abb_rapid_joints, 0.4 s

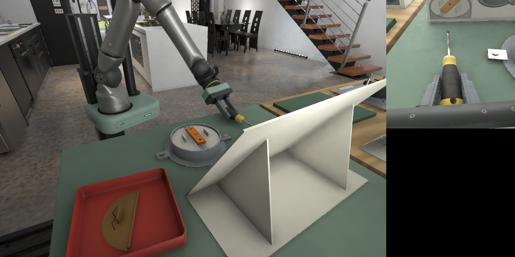R joints -33 24 1 121 -112 34 -40, 571 228 32, 82 -6 -58, -7 -100 0, 33. Torso joints 417. Base. Camera 981 -338 388, -63 57 -52, 68 74 -1
MoveAbsJ [-33.4,24.4,1.4,121.5,-111.7,34.0,-39.9], vmax, fine, tool0;
g_MoveTo 33.1;
Set_torso [416.8];
Set_base [0.0,0.0,0.0];

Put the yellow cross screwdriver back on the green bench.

MoveAbsJ [-24.3,25.8,4.4,122.1,-137.0,28.1,-27.8], vmax, fine, tool0;
g_MoveTo 0.3;
